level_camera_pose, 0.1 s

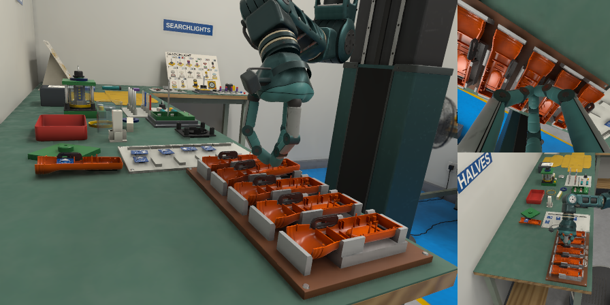R 83 143 503, 0 100 0, -42 0 91, 0, tips 0 -7 151, 7 4 150, -7 4 150. Base. Camera 225, 2 27 96, 100 -8 0
R521536376500600500458500591000t500500500i500500500m500500500 B500500500

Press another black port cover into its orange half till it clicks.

R519537378500600500458500591000t500507496i497498498m503498498
